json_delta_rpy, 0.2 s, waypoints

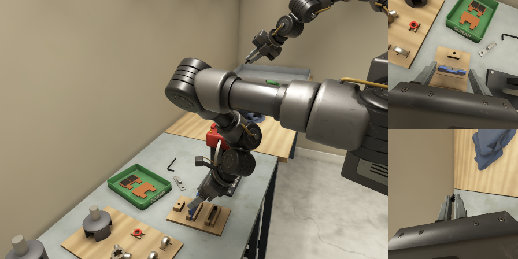R 675 -196 411, 75 5 -66, -56 -47 -68, 11. L 492 290 81, 56 27 -78, 42 -91 -1, 76. Base. Camera -22 751 687, 66 -59 -46, -68 -74 -3

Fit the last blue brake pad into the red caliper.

{"right": {"position": {"x": 0.0, "y": 0.1, "z": -0.1}, "grip": 0.00}, "left": {"position": {"x": 0.5, "y": 0.8, "z": -3.7}, "rotation": {"roll": -0.1, "pitch": -0.1, "yaw": 0.0}}}
